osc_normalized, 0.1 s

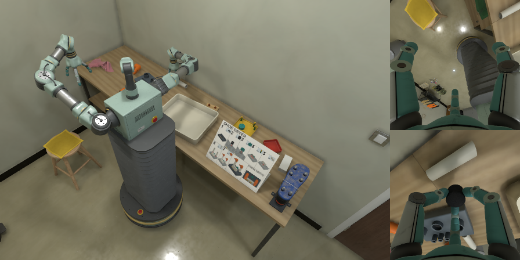R 357 -677 126, 1 -9 -100, -52 85 -9, 31, tips 0 -22 146, 21 12 146, -20 12 146. L 512 54 425, 0 0 -100, 0 -100 0, 142, tips 0 82 147, 71 -41 147, -71 -41 147. Base. Camera -885 584 1429, 40 -52 -75, -75 -65 5

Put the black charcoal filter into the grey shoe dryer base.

[0.063, 0.043, -0.004, 0.000, 0.000, 0.000, 0.78, 0.000, 0.000, 0.000, 0.000, 0.000, 0.000, 0.000, 0.000, 0.000, 0.002, -0.001, -0.001, 0.000, 0.000, 0.000, -1.00, 0.000, 0.000, 0.000, 0.000, 0.000, 0.000, 0.000, 0.000, 0.000, 0.000, 0.000, 0.000]
